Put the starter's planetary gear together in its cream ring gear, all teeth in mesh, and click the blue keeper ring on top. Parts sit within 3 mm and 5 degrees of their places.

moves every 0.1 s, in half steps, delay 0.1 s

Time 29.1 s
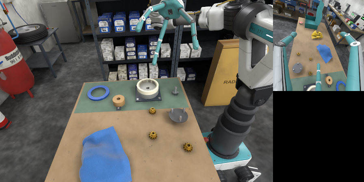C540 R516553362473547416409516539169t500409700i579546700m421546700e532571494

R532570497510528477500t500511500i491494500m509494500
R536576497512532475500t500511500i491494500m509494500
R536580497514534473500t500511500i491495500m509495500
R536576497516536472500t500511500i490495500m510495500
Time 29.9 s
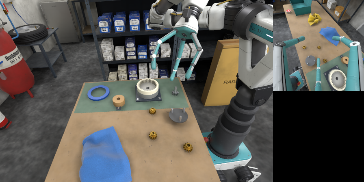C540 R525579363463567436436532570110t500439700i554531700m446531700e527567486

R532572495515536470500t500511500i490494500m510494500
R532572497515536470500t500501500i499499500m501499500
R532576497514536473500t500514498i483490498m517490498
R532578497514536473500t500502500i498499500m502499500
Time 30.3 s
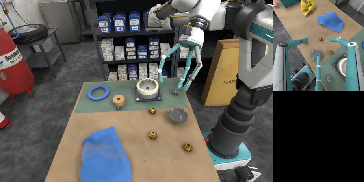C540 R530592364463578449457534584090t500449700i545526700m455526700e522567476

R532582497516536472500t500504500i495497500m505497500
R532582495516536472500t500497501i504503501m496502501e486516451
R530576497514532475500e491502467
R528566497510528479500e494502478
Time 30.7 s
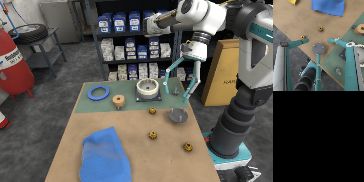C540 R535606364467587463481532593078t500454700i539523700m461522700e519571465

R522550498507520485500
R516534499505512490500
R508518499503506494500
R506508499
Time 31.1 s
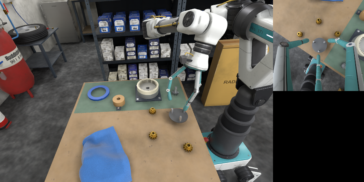C540 R538614365471591470494529595079t500454700i539523700m461523700e518572461

hold
hold
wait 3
R504498496
R503496494
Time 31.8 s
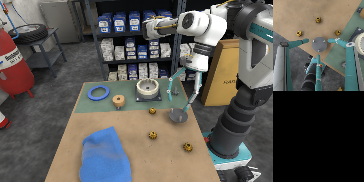C540 R539615365472591471495529596079t500454700i539523700m461523700e518572461

hold
hold
hold
hold
R499502494507500493500e496482498
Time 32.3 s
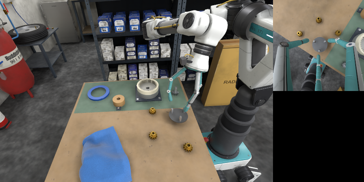C540 R539615365472591471495529596079t500454700i539523700m461523700e517572460

R493506491515500485500e493466491
R489512485524500476500e490464475
R486514483530500471500e489464465
R488516483533500469500e488464457
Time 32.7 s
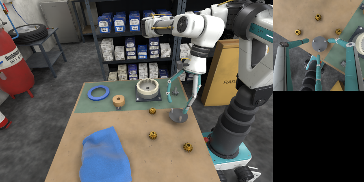C540 R538617364480596479497521598079t500454700i539523700m461523700e516568458

R489518485533500469500e490472455
R491522489528500473500e493482465
R493524493520500480500e496490474
R498526496e499490488
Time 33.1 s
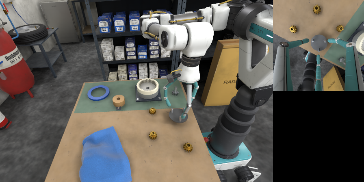C540 R537620363496600496499504600079t500454700i539523700m461523700e514563450

R502524498506502495500e500490498
R502518498e500494504
R502512498
R502506498500500500500
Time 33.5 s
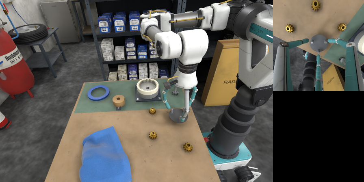C540 R537624363500600500499500600079t500454700i539523700m461523700e514562448

hold
hold
R502500498
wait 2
Rt500505500i496497500m505497500
R502498500
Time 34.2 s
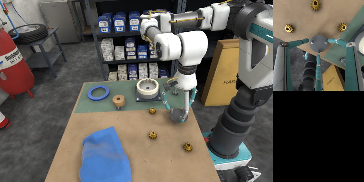C540 R537625363500600500499500600079t500454700i539523700m461523700e514562448

Rt500505500i496497500
Rt500505500i495497500m505497500
Rt500505500
Rt500505500i499500500m501500500
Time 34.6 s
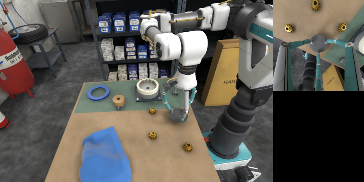C540 R537625363500600500499500600068t500460700i536520700m465520700e514562448

Rt500507499i490494498m510495498
Rt500515497i479488495m521488495
Rt500521494i470483491m529483491
Ri471484492
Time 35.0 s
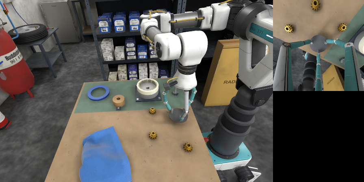C540 R537625363500600500499500600064t500463700i535520700m466519700e514562448

Rm529484492
Rt500519496
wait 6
Ri470485492
hold
R502492500
R502484500m529485492
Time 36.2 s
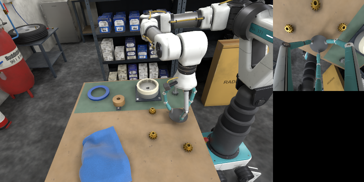C540 R537625363500600500499500600064t500464698i534520700m466519700e514562448

R498468504
R493452513500504500500
R483440530500514500500
R470436549500528500500
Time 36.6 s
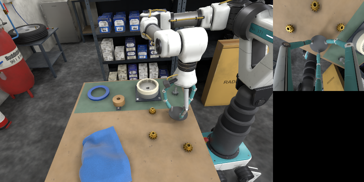C540 R536622364500600500500500600064t500464698i534520700m466519700e514560449

R462442564500540500500
R456452572502546500500
R456462572502548500500
R456468570502550500500i470485492m529486492
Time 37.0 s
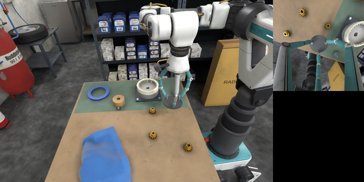C540 R530613373500600500518500598064t500464698i534520700m466519700e516556459

R458474570500550500500
R458476570500550500500
R458480570500550502500
R456484570502550502500
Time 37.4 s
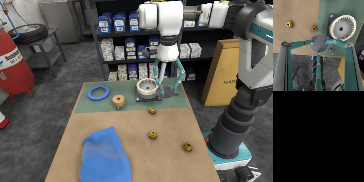C540 R523609385500600500545500589064t500464698i534520700m466520700e519554472

R456486570502550502500
R454488572502550500500
R453492577500550500500t500518497i470486492m530486492
R451496581500550500500
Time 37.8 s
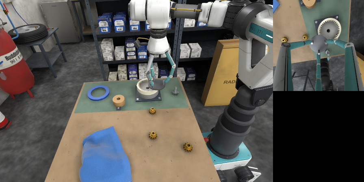C540 R515607397500600500568500573064t500464698i534520700m466520700e524553483

R456510572500544502500
R468530551502532502500
R482540528502518500500
R495538510e512514517
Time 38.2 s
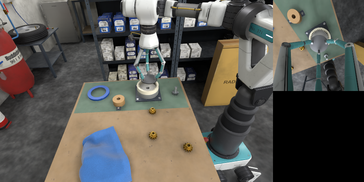C540 R508608409500600500584500554064t500464699i534520700m467520700e530554492

R500524502
hold
hold
hold
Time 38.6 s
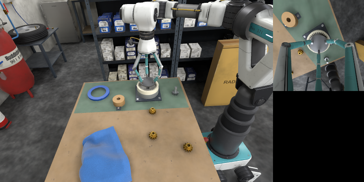C540 R507614410500600500586500551064t500464699i534520700m467520700e531556494

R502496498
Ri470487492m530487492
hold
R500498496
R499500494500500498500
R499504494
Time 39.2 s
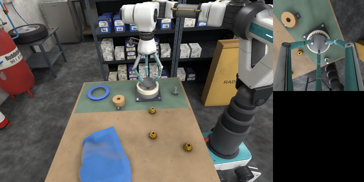C540 R507614410500600500586500551064t500464699i534521700m467520700e531556494

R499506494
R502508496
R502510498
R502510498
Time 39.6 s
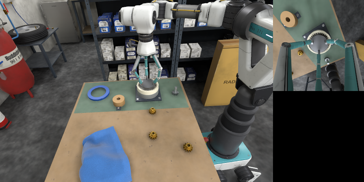C540 R506616410501600500586499551064t500464699i534521700m467520700e530557493

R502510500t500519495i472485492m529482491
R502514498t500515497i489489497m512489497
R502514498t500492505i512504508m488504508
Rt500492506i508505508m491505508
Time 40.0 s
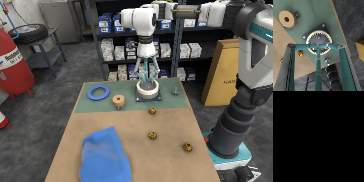C540 R506618410501600500586499551000t500490694i505502692m496502692e530558493

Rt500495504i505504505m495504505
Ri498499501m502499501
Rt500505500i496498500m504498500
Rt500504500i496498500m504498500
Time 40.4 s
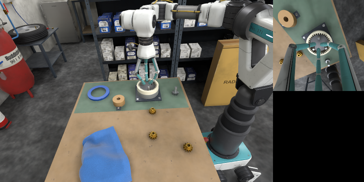C540 R506619410501600500586499551016t500483699i512507699m489507699e531559493

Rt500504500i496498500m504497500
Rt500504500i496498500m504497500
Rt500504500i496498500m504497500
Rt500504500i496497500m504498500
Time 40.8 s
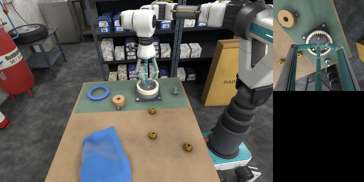C540 R506619410501600500586499551005t500488699i507504699m494503699e531559493

Rt500504500i496497500m504498500
R502496498500504502500t500495500i507504500m492505500
R502496498500510502500t500488500i512508499m487508499
R502494498500518502500t500483500i516510499m483510499
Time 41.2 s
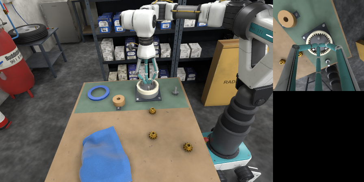C540 R506619410501600500587499550007t500488699i508504700m492504700e531559493

R504494500500526502500t500483500i516510500m484510500
R504494500500532502500t500483500i516509500m485509500
R504494500500536500500t500483500i515509500m485509500
R502496500500540500500t500485500i514508500m486508500
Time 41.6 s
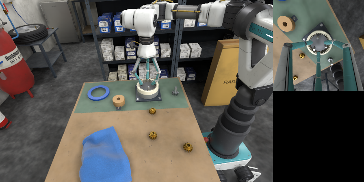C540 R506619410500600500593500537055t500465699i529517699m471517699e531558494

R502496500500544500500t500491500
R502498500500546500500
R504498500500548500500
R504498500500548500500
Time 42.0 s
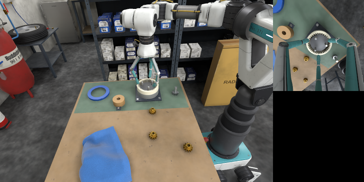C540 R506618410500600500599500513080t500454699i540523699m460523699e531559494

R504498500500548500500
R502496500500546500500
R502496498500544500500
R502498498500542500500
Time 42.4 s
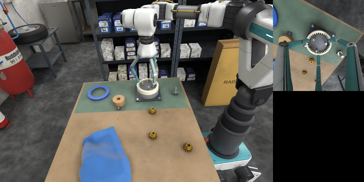C540 R506618410500600500599500486080t500454699i540523699m460523699e531559494

R504498498502538500500
R504498500502534500500
R502498500500528500500
R502500498500522502500
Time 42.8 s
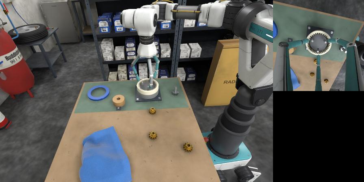C540 R507619410500600500594500466080t500454699i540523699m460523699e531559494

R502504498
R502510498
R502514498
R502516500
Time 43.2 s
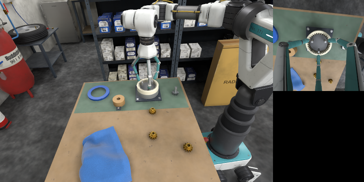C540 R507620410500600500591501459080t500454699i540523699m460523699e531560494

R504514500
R504510498
hold
R502502498
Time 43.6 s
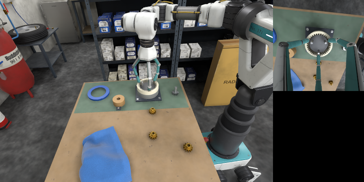C540 R507622410500600500591501459080t500454699i540523699m460523699e531561494

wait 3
Rt500503500i498498500m502499500
Rt500505500i496497500m504497500
hold
Rt500505500i496498500m504498500
Rt500505500i496498500m504498500
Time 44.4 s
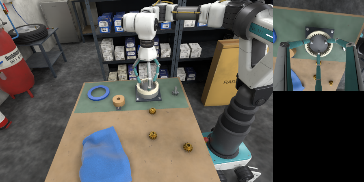C540 R507622410499600500591501459073t500458699i538521699m462521699e531561494

Rt500505500i496498500m504498500
Rt500500501i499500500m500500501
Rt500507499i490494499m510494499
Rt500515497i480488496m520488496
Rt500522494i472484492m528484492
hold
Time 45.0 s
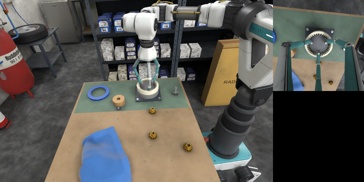C540 R507623410500600500591501459064t500463699i534519699m466519700e531561494

hold
Rt500519496i473485493
R502496498500500500500
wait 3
R504496498500494500500e502494504
R504496498500488500500
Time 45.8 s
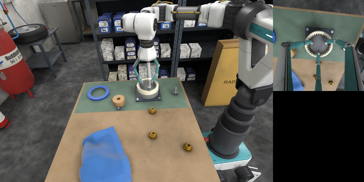C540 R507623410500600500591500459064t500463699i534519699m466519699e531561494

R504496498500478500500
R502498498500472500500m528486492
R502498498500466500500
R502498498500462500500
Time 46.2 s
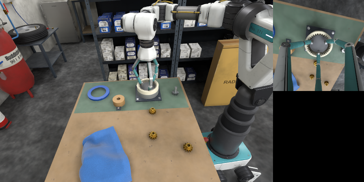C540 R506623410500600500595500470064t500463699i534519699m466519699e531560495

R504498498500456502500
R504498498500454502500
R504498498500452500500
R504498498500450500500
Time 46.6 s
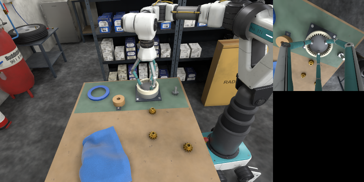C540 R506623410500600500600500494064t500463699i534519699m466519699e531560495

R502498498500450500500
R502498498500450500500
R502498498500454500500
R504498498500456500500
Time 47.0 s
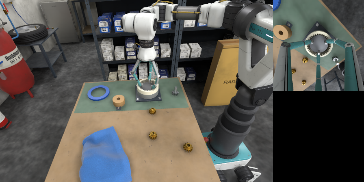C540 R507623410500600500598500522064t500463699i534519699m466519699e531561494

R504498498500460500500
R502498498500464502500
R502498498500470500500i473486493m529487492
R502498500500476500500
